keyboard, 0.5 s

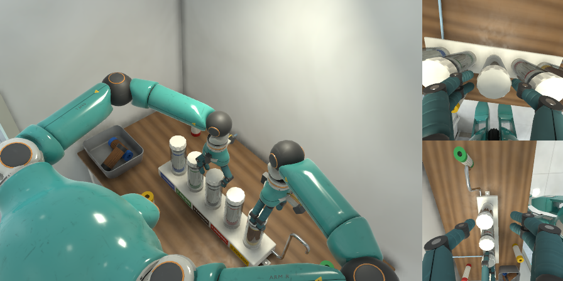R 184 826 504, 0 100 0, -74 0 -67, 61, tips 0 -40 146, 12 39 147, -12 38 147. L 45 927 703, -1 100 1, 72 2 -69, 65, tips 0 41 145, 12 -41 147, -12 -41 147. Base. Camera 1128, 3 73 68, 100 -4 0

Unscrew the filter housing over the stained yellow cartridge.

L> d1 r1 s1 e1 l1 x17 thumb 0 -12 0 index 0 13 0 middle 0 13 0
